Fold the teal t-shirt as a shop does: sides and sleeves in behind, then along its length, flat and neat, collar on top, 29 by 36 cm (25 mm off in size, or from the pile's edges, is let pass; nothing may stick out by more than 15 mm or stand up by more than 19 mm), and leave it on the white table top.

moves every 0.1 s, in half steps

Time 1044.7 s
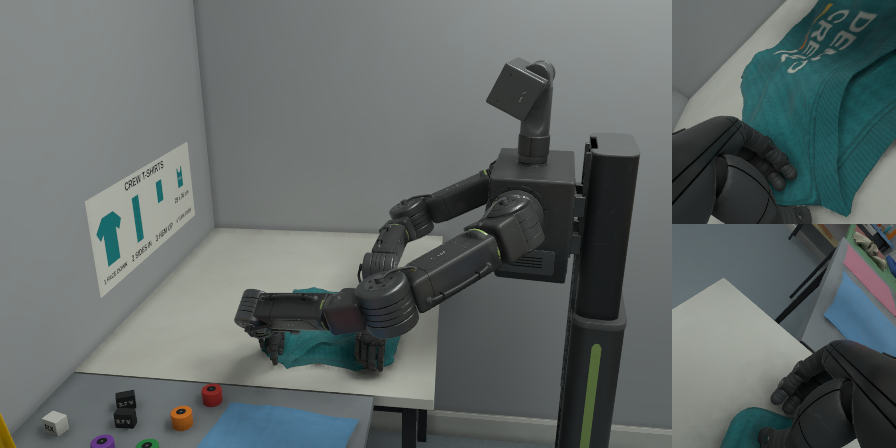C520 R522691554502600508476509403020t513522604i518554606m503555605r489554602l477556592e550642643 L466691564501600509489509401021t513480605i518446606m504446605r490445602l477443592e522630503

R506500510502500500500t500501500i500497500m500499500r500496500l500496500 L504502509506500499500t500495500l500502500
R503502511t500507498i500494498m500498499r500494500l500494500 L504502509506500499500t500496499i500502499m500501499r500505500l500505500
R504502509502500500500t501512497i500491498m500496499r500494500l500494500 L504504509506500499500t501491498i500505499m500503499r500507500l500507500
Rt501512497i500492498 Lt501487496i500508498m500505499
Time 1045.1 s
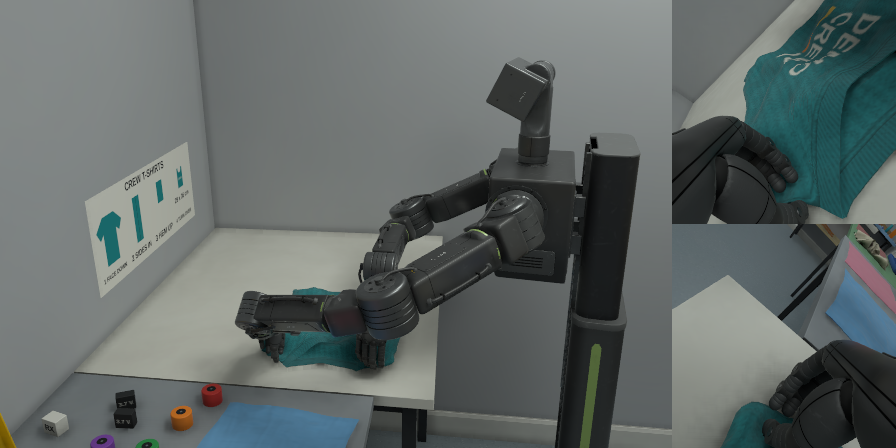C520 R522691556502600509476509403006t513531603i518547604m503552604r489549602l476550592e550642645 L466691565501599512489512401013t513474603i518449605m504448604r490450602l477449592e523631504

R503500505i500496499 Lt501487496i499508498
Rt500502500m500498500r500497500l501497500 Lr500502500l500502500
Rt499498501 L502498500t500498500i500502500r500502500l500502500
Rt499496502i500501501r500497500l500497500 Lt500502501i500501500r500502500l500502500
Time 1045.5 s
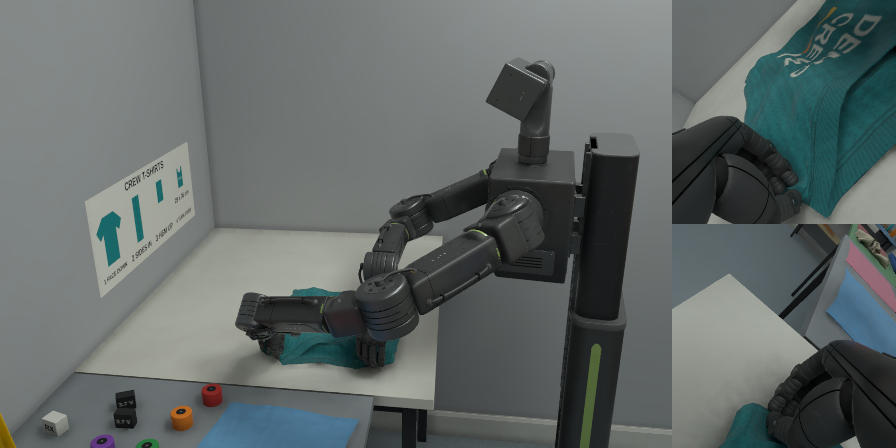C520 R522691556502600510476510404001t513534602i518545603m503549604r489546603l477547592e550642645 L466691566501599513489513401002t513467602i517453604m504451604r490454602l477452592e523631504

Rt499495501 Lt500503502r500502500l500502500
Rt500496501r500498500l500498500 Lt500504502m500500501r500502500l500502500
Rt500497501m500500501 Li500500501
Rt500498501 Lr500502500
Rt500498501 Lm500501500l500501500
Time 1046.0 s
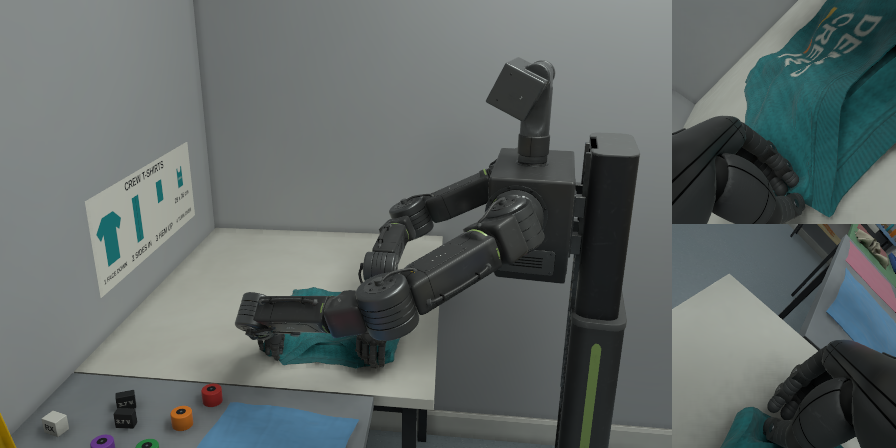C520 R522691556502600509476510404005t513530604i518546605m503549605r489544603l477545592e550641645 L466691566501599513489513401005t513470603i517453605m504452605r490456602l477454592e523631504

Lr500502500l500502500
R502498500498500501500t500498500i500502500m500501500r500501500l500501500 L502500499496500501500t500503501i500499500m500500501r500499500l499500500
R500496498491500502500t500494500i500507501m500505500r500507500l499507501 L502498499489500502500t500506501i500494501m500495501r499492500l499493501
R501496496485500505500t500490501i500512501m500510500r500514500l500513501 L503498497483500502500t500510501i500489500m500489500r500485501l499488501
R499494494480500506500t500490501i500512501m500510500r500517500l500514500 L503496497481500504500t500511501i500488500m500488500r500483500l501485500
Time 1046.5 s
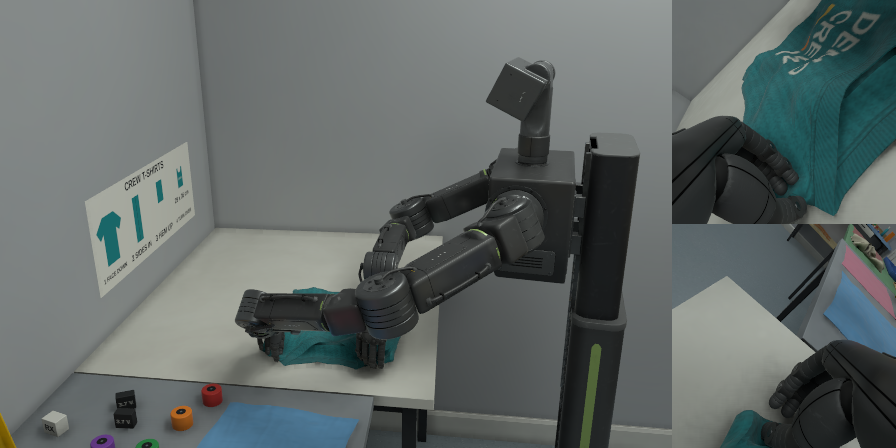C520 R522691555501600506476506403016t513525604i518552605m503553605r489549602l476551592e550642646 L466691565501600509489509401013t513474604i517448606m504448605r489450603l476449593e522630504

R502494492480500506500i500508500r500511500l500508500 L503496497479500503500t500510500i500489499m500490499r500489500l501490499
R502494492480502506500r500506500l500507499 L501494494479500503500t499508500i501492500m500495500l501494499
R502494492478500505500 L501494494477500503500t500503500l501496500e489480512
R502494492478500507500m500501500 L501494494477500503500t499500500i500499500m500500501
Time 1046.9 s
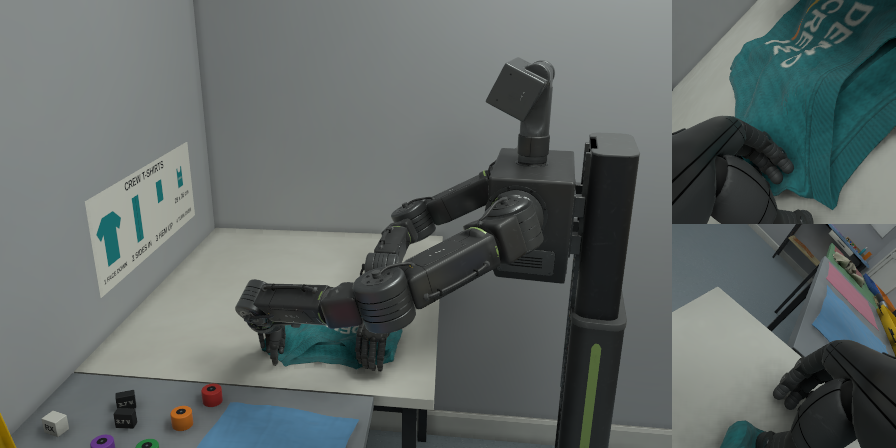C520 R522690554499600496475496403029t512518605i518560605m503560605r489561603l476561592e552645649 L466691564500600498489498401033t513483604i518438605m504439605r489439603l477439592e521628504

R501498496482500506500 L501496496481500504500t500498500i500501500m500501500
R500502498 L501498496i500502500
R502504499 L502502499i500502500
R502504499
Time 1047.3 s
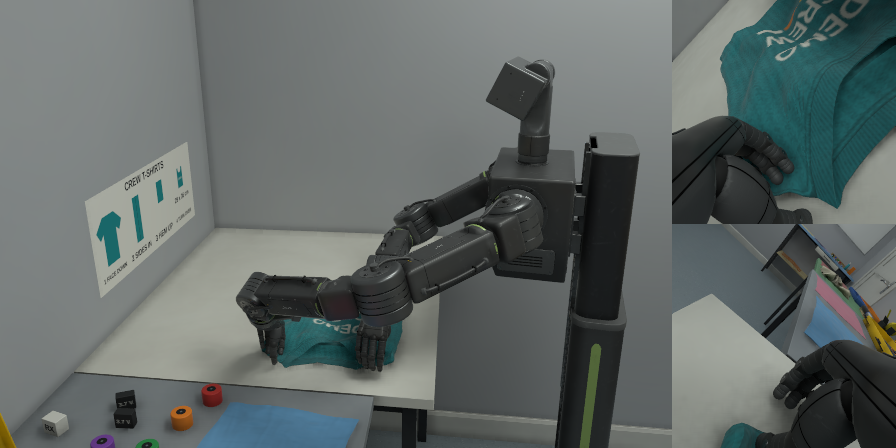C520 R522690553496599487475487404030t512518605i518560605m503561605r489561603l476563592e553648651 L466690563499599489489489401031t512482604i518438605m504439605r489439603l477437592e520625505

Li500502500
hold
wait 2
R500504498 L500500498
R499504496 L501500496i500500501
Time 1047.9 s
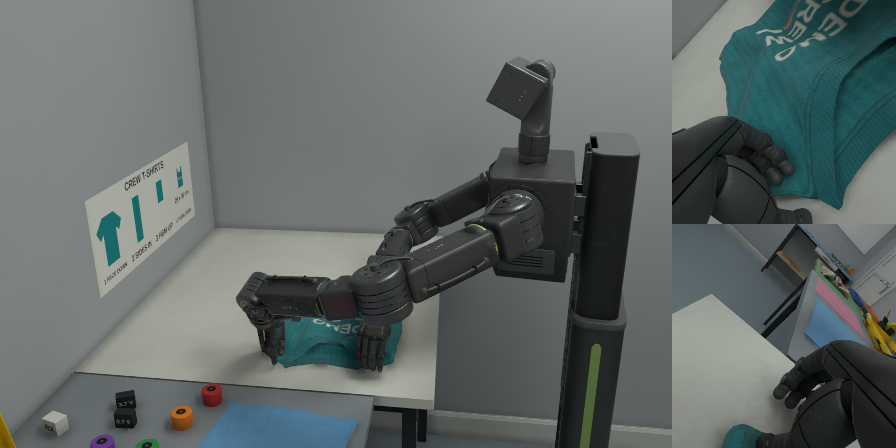C520 R522690552496599487475487404030t512518605i518560605m503561605r489561603l476563592e553648650 L466690563499599489489488401030t513482604i518440605m504439605r489439603l477437592e520626505

R500504490 L500500492
R499502487t501501499 L500500490m499500501
R498502481 L499502487
R499502479 L497502485i499500500m500500501
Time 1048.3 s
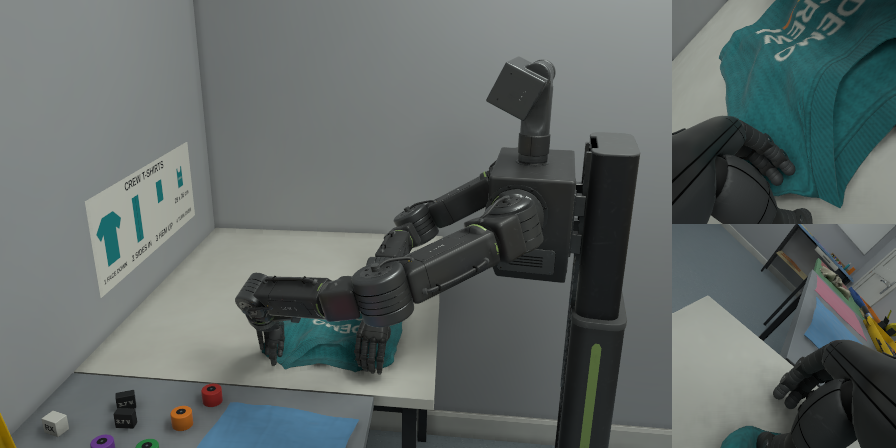C520 R521690550496599487475487404030t512519604i518560605m503561605r489561603l476563592e553648648 L465690561499599489489489401030t513482604i518440606m503439606r489439603l477437592e521626505

R499502479t501500500 L497502485m501500500
R498502481 L499502485
R499502485 L499502487m500500499
R501502488t501500501 Li500500499
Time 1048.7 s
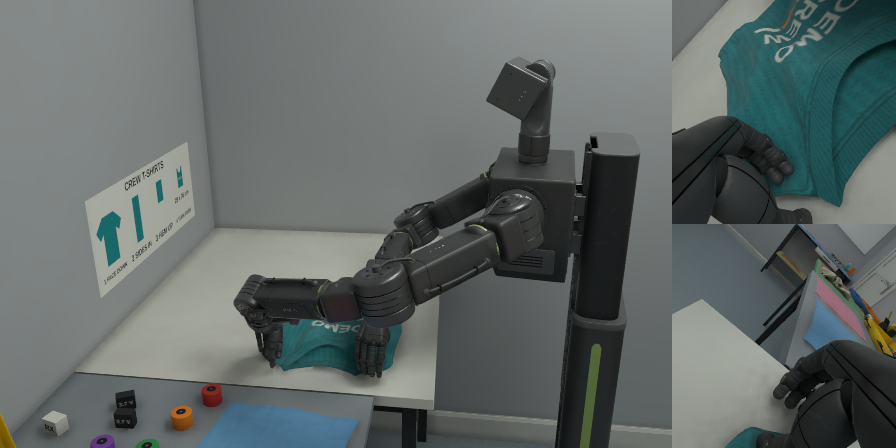C520 R521690547496599487475487404030t513518604i518560605m503561605r489561603l476563592e553648645 L465690560499599489489489401030t513482604i517439606m504439605r489439603l477437592e521626504

L499502494
R501502496t501500501
Li501501500
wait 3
Lm500500501
hold
hold
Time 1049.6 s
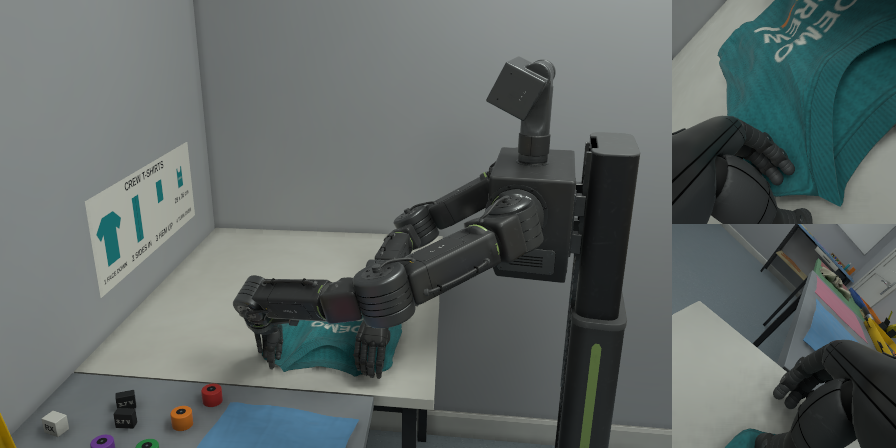C520 R521690546496599487475487404030t513518605i518560605m503561605r489561603l476563592e553648644 L465690559499599489489489401030t513482604i518440605m503440605r489439603l477437592e521626504

Rt501501500
Rt500502500
hold
Lm500499500
Li500500501
R502500500 L502498500
R502494500 L502492500
R502486500 L502488500
R502480500500500500500 L502482500
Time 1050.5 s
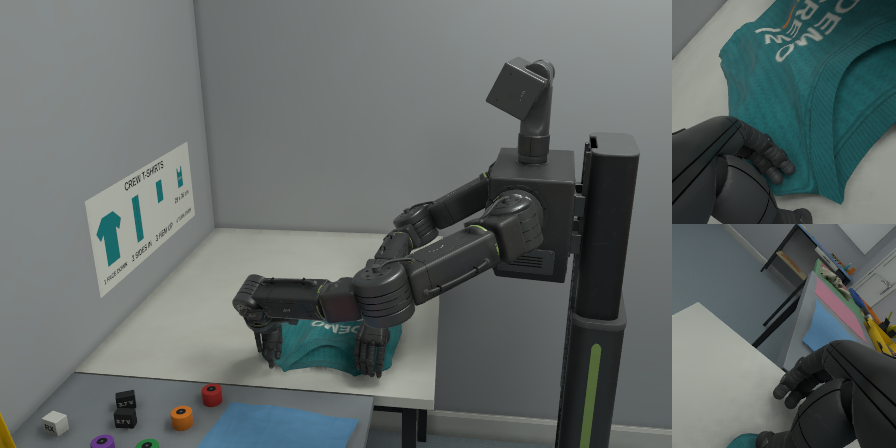C520 R521689546496599487475487404029t513519605i518560605m503561605r489561603l476563592e553647644 L464689559499599489489488401030t513482604i518439606m503439605r489439603l477437592e521625504

R503476503504500499500 L503480503502500500500i500500499
R502480507509500498500t500499500 L504482507506500499500
R503486513514500495500 L505488512511500498500
R501490521515500495500 L508492518513500499500
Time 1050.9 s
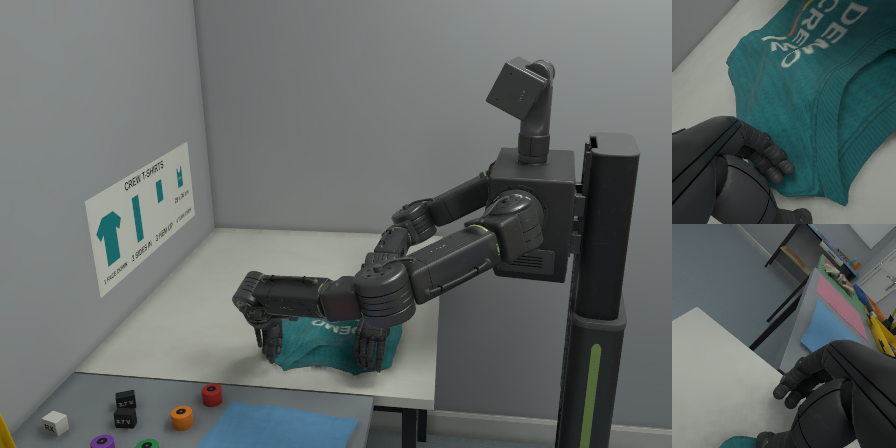C520 R521686548498600492475492403030t513518605i518560605m503561605r489561603l476563592e551645644 L465687560499600492489492401030t513482604i518439605m503439605r489439603l477437592e521625503

R499492529517500496500 L508494525513500499500
R501494531515500495500 L509496529511500498500
R501496531513500497500 L509498529511500498500
R502498527511500497500 L508498527e496498507
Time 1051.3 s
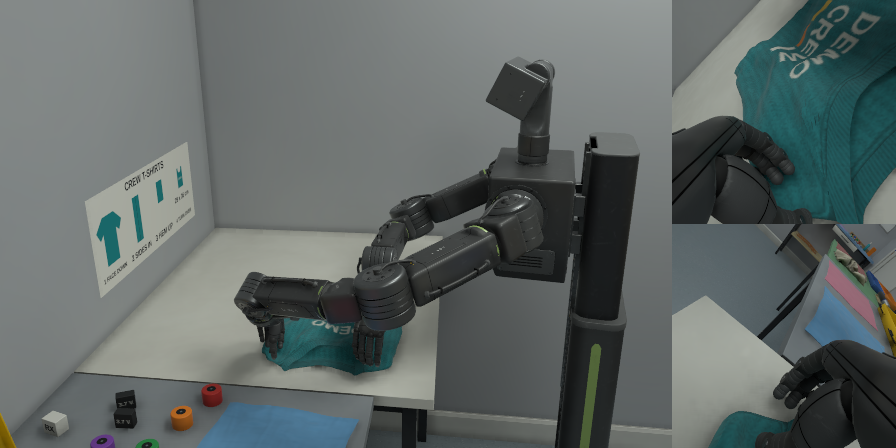C520 R520686552500600500475500403030t513518605i518560605m503561605r489561603l476563592e550642645 L466687564500600498489498401030t513482604i518439605m503439605r489439603l477437592e522626503

R501498521e494486507 L507498520506500499500e496498507
hold
R502498507
hold
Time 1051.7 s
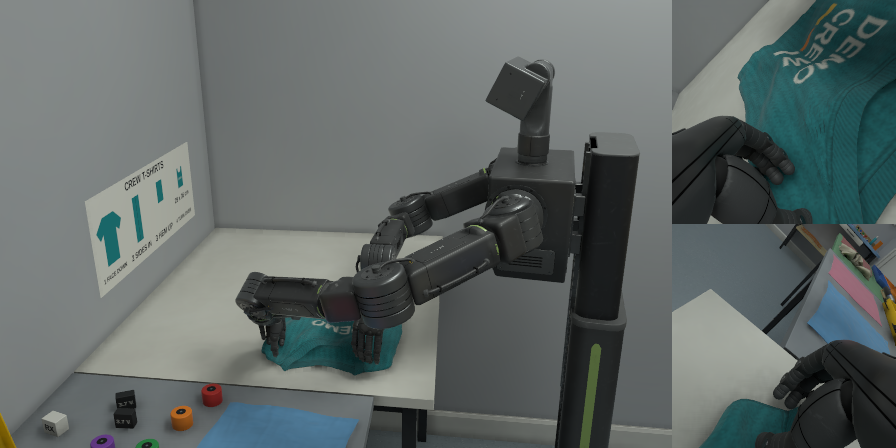C520 R520686554501600503475503403030t513518605i518560605m503561605r489561603l476563592e549640646 L466687566500600500489500401030t513482604i518439605m503439605r489439603l477437592e521626504

hold
L502498500
hold
R502500500t500504500i500496500m500496500r500496500l500496500 L502500499m500501500r500503500l500503500
R500504500t500505499i500498500m500499500 L502502499t500495500i500502500m500502500r500505500l500506500
R498506500502500500500t500502500m500499500r500498500l501498500 L501504496t500499500i500501500r500502500l500499499
R496508499t500502500i500499500m500499500r500499500l501498500 L501506494502500500500t500497500r500503500l500503499
